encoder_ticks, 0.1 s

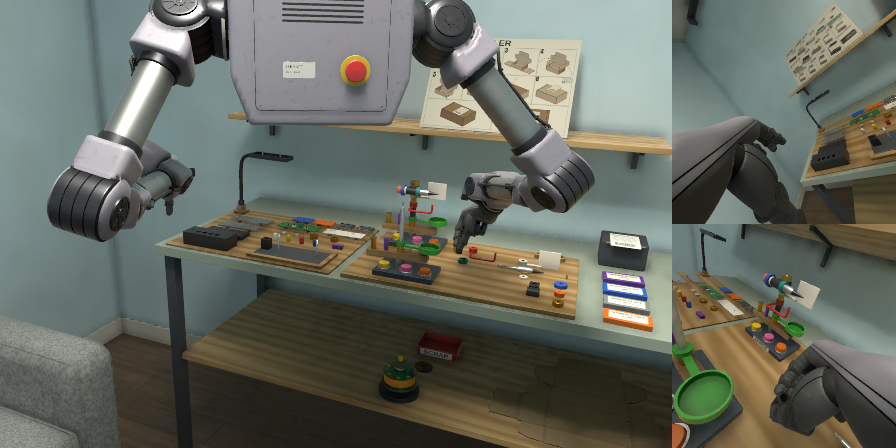R joints -23 40 105 42 -39 19, 386 -418 869, 3 29 -96, 99 -12 0, 11, tips 15 32 124, 21 58 125, 5 58 126, -12 42 57, -28 39 52. L joints -44 21 136 -17 -27 34, 339 310 1030, 50 0 -86, -86 0 -50, 96, tips 15 12 123, 26 -105 124, 5 -106 125, -16 -106 122, -40 -102 103. Torso joints 651. Base. Camera -1011 89 1377, 95 -12 -30, -12 -99 2
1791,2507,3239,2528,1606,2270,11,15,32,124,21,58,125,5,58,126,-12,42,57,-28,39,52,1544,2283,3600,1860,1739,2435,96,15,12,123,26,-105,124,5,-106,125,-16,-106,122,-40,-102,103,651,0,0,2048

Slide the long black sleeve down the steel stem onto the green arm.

1767,2604,3330,2593,1576,2281,0,16,43,121,21,53,124,5,52,124,-12,43,56,-27,40,52,1543,2284,3600,1857,1739,2437,96,15,12,123,26,-105,124,5,-106,125,-16,-106,122,-40,-102,103,651,0,0,2048
